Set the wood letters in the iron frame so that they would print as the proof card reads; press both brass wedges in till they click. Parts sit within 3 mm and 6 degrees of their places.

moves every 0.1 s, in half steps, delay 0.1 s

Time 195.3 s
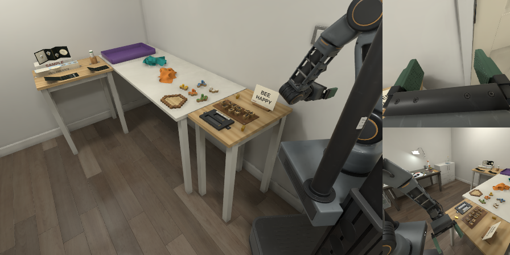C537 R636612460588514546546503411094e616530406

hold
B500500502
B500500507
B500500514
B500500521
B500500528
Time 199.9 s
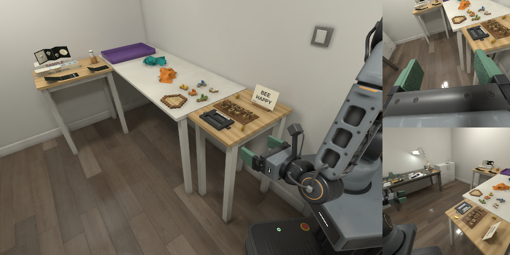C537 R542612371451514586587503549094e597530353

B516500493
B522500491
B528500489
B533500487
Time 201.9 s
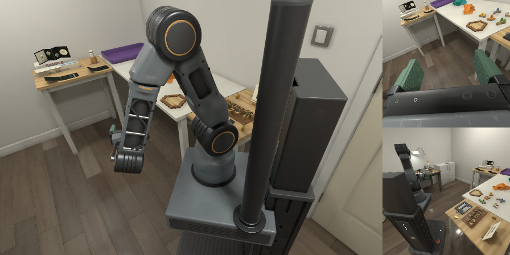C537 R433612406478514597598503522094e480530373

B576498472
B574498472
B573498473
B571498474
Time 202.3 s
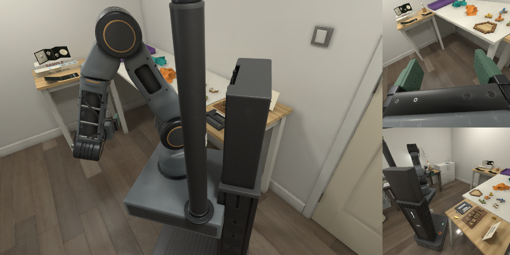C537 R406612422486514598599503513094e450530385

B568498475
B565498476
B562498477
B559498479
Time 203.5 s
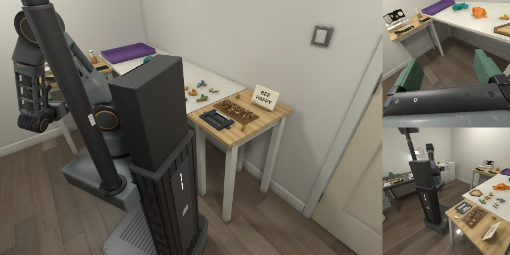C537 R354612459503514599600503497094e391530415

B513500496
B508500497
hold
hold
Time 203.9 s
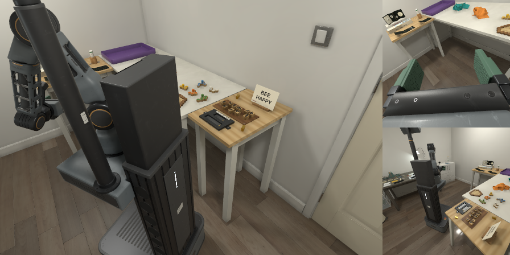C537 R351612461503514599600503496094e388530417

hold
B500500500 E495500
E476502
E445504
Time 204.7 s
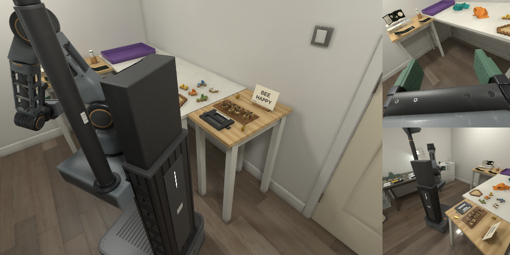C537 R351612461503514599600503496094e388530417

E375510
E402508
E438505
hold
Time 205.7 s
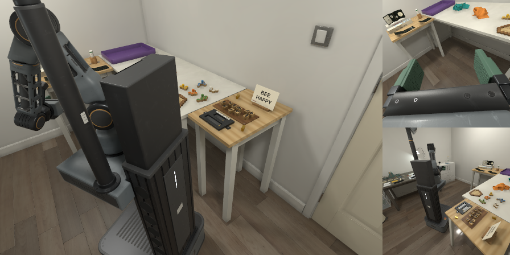C537 R351612461503514599600503496094e388530417

B501500498
B502500493
B503500486
B504500480
B505500474
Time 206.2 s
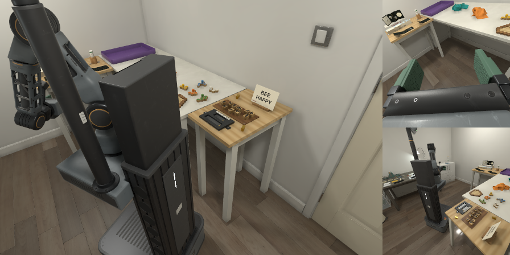C537 R351612463506514599600503494094e387530419

B506500469
B507500463
B508500458
R501500502 B509500453
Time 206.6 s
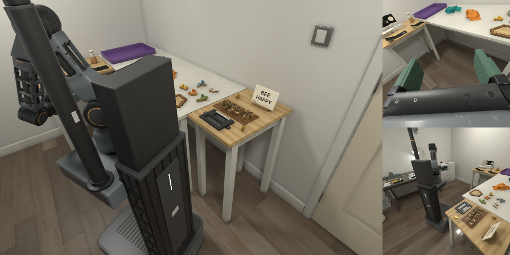C537 R354612471515514598599503484094e385530424

B510499448
B512499443
B513499439
B513499436
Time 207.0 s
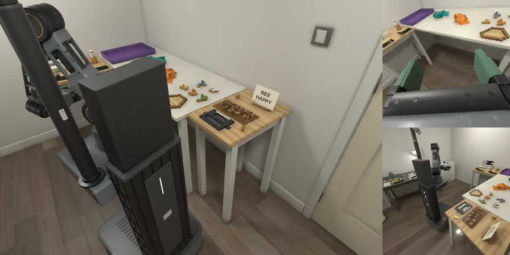C537 R361612485530514594595503469094e384530434

B513499431
B514499427
B516499424
B516499422
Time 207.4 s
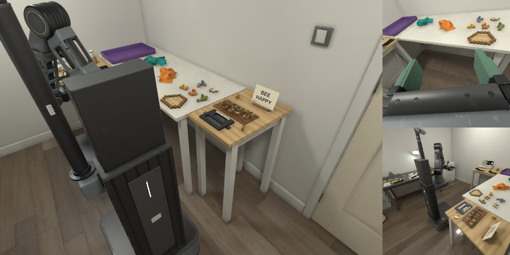C537 R372612500549514586587503450094e384530445

B516499419
B516499416
B517498414
B518498413
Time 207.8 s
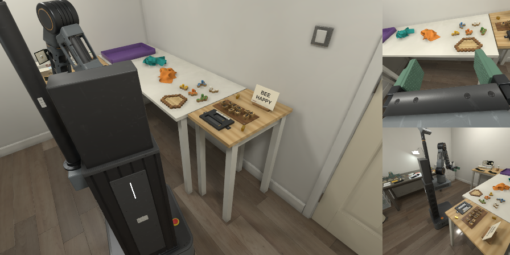C537 R388612514568514572572503431094e387530459

B518498413
B518498413
B517498412
B517498412
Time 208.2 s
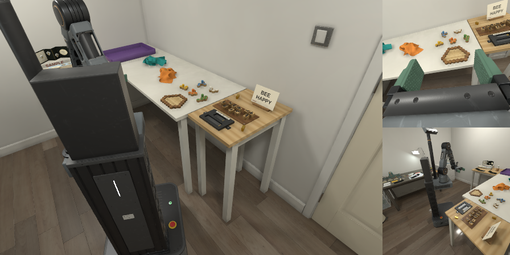C537 R409612525584514552552503415094e394530472

B517498413
B518498414
B517498415
B517498417
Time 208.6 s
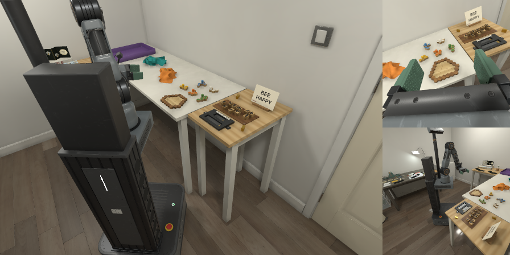C537 R432612530595514528528503404094e403530483

B516498420
B516498422
B515498424
B514498427
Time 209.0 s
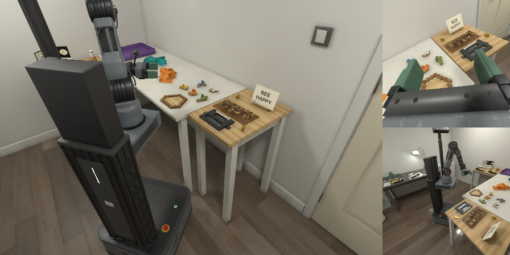C537 R454612530599514505505503400094e415530490

B513498432
B513498435
B512498439
B511498444
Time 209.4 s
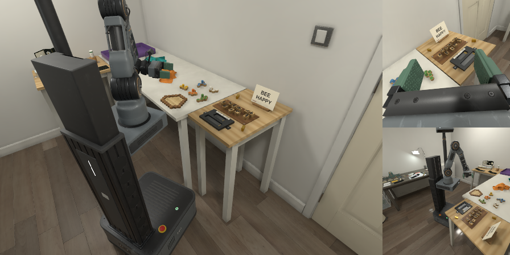C537 R472612525598514485485503401094e425530494

B510499449
B509499453
B508499458
B507499462
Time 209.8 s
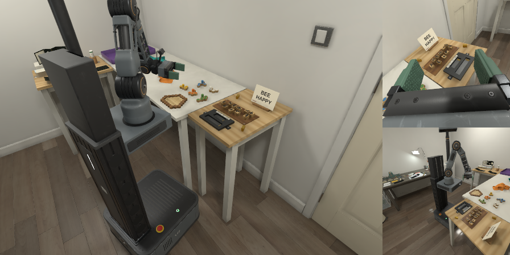C537 R484612520595514471470503405094e433530496

B506499468
B504499474
B503499480
R498500500 B502499485
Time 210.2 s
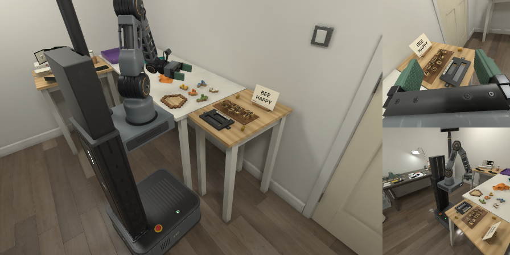C537 R491612515592514463462503407094e437530496

R498500502 B502499490
hold
hold
hold
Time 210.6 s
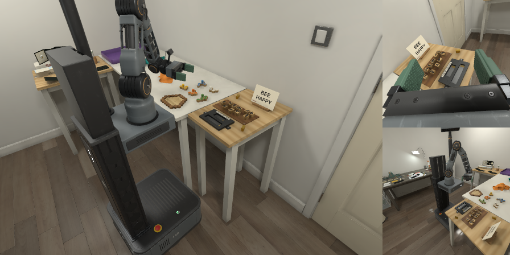C537 R492612515591514461460503408094e438530496

R512502510500506506460 B500500500
R528504522502512512460
R548510532504518520460
R562518538504520526500
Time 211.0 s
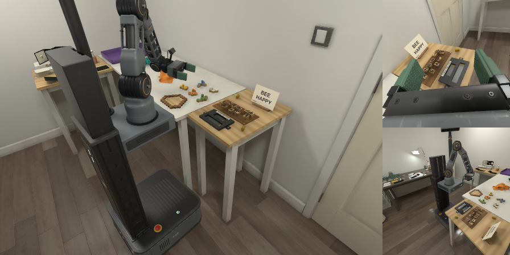C537 R496613518588520456455502411089e440531498

R580532544508524532460
R592546544512524534460
R600558538516522532500
R602564528518520528500
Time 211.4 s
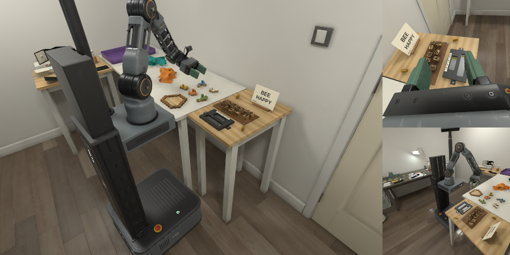C537 R513620526572541444440495420053e452537507

R600570520518516526500
R598576512520512522500
R596582504520510518500
R594584498520510514500
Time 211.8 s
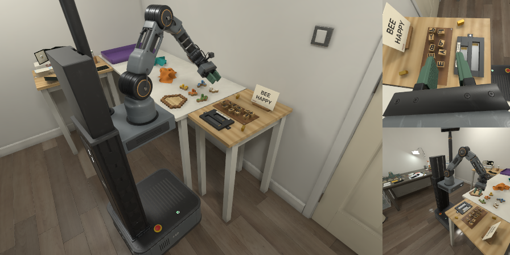C537 R534635530556560443432494427035e468548513

R590582494520508512500
R582578490518506508500
R566566488514504506500
R550554490512502504500
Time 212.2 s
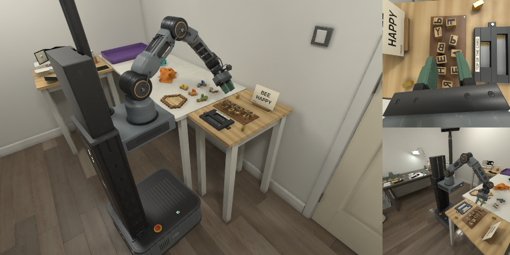C537 R552652528547571448428497431035e482561513

R534538492
R522524494506500500500
R510512498
hold
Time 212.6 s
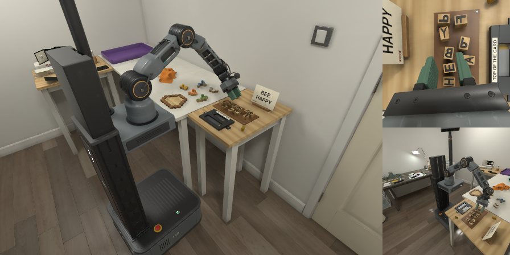C537 R558659527546575452427500431035e486565513

R500500500
hold
R500502500
R496520502
R494540502498498502500
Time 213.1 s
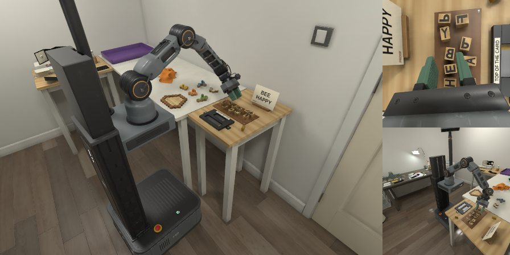C537 R558660527546575452427500431035e486566513

R496544502
R498538500
R500530500
R500524500500500500465
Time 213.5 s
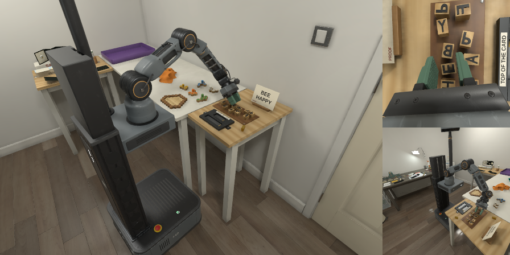C537 R557669527545575451428499431035e488571515

R500516500
R500510500
hold
hold
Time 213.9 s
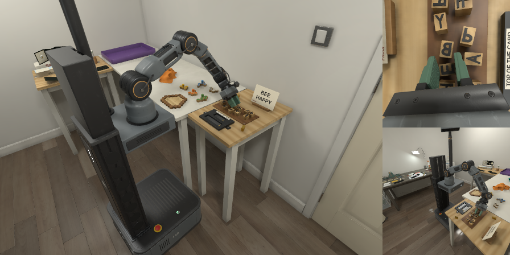C537 R557671527546575451428499431029e489573516

hold
hold
R500478498
R496456496504504498500
R482456486526528494500
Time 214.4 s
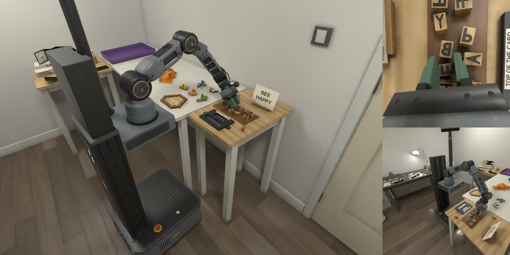C537 R558668527546575452428499431028e487569514

R466480474550554490500
R462496470562568490500
R460502472562574494500
R462504476560578498500
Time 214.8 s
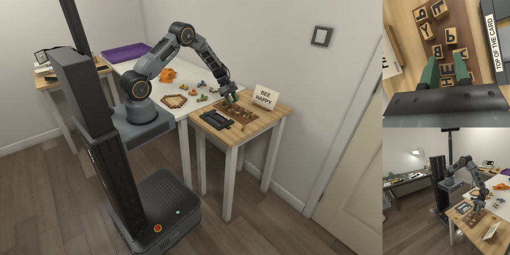C537 R551665522535587465408523468028e485558506

R464506480556582502500
R464506484550584506500
R464504488546584512500
R464504490544586516500
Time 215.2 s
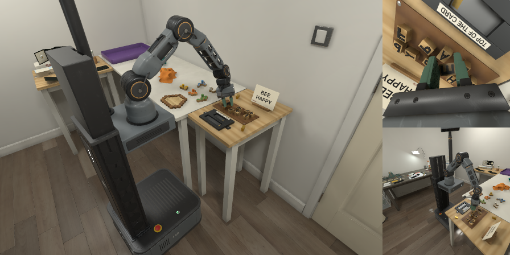C537 R543666518518597485409522535028e485553499

R466502492540586520500
R468502496536588526500
R470500498532588532500
R470498498528586536500
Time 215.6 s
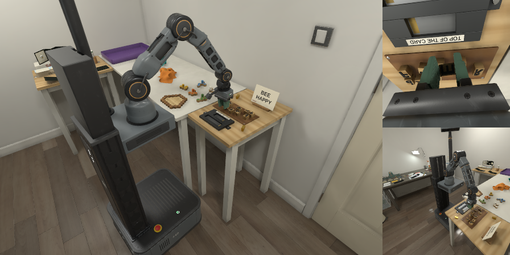C537 R536666517500600507449494586028e486551492

R472496498524586540500
R476496498518586546500
R478496496516584550500
R480494494512580554500
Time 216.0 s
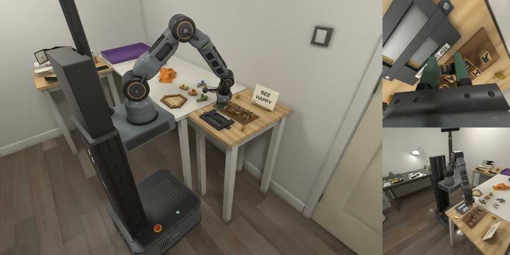C537 R530665516481594529514474595028e489553487

R480496492508576558500
R484498492504568558500
R486500490502558554500
R488500490500542542500
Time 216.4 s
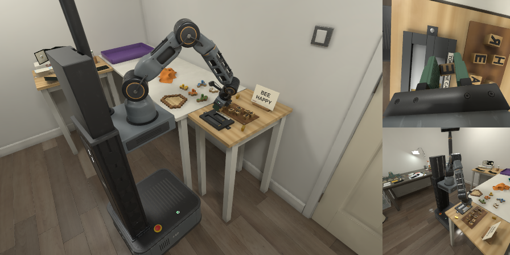C537 R526664515466581548569488571028e494557482

R490502492498526526500
R496502498498512512500
R498502500500504504500
hold
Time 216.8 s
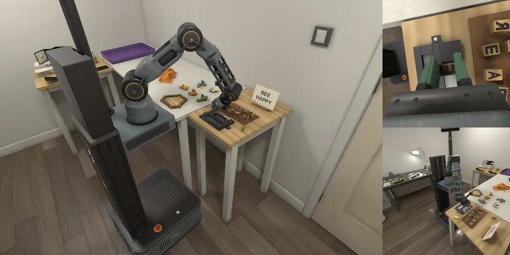C537 R525665514461575553581501558028e495559480

hold
R498514500500500500500
R498526500
R498528500
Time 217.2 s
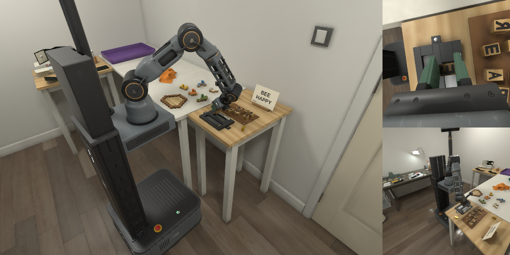C537 R524667514461575554581501558028e496561480

R498520502
R498516502
R496516502
R498512502
